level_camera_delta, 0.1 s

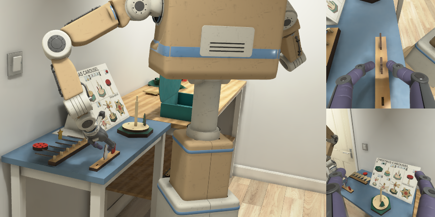R 173 215 2005, -98 7 -19, -18 2 98, 126, tips 0 -74 146, 0 74 147. L -180 607 1586, 24 70 67, 94 0 -33, 20, tips 0 19 146, 0 -18 147. Base. Camera 1467, 2 27 96, 100 -7 0

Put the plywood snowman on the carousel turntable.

R500500500500500500500 L501505502500500500499i500499500 B500500500
